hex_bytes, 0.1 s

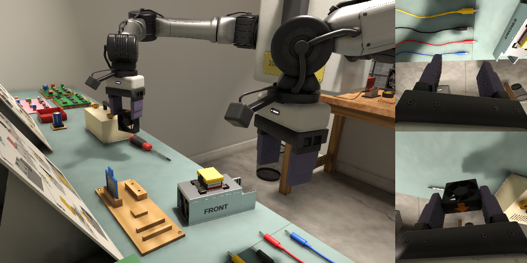R -194 221 768, 0 100 0, -90 0 44, 59. L 135 187 384, 0 100 0, -41 0 91, 60. Camera 368, 1 34 94, 100 -3 0

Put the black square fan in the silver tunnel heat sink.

82277B7EE7FE8007176BD8008008008008008005D8
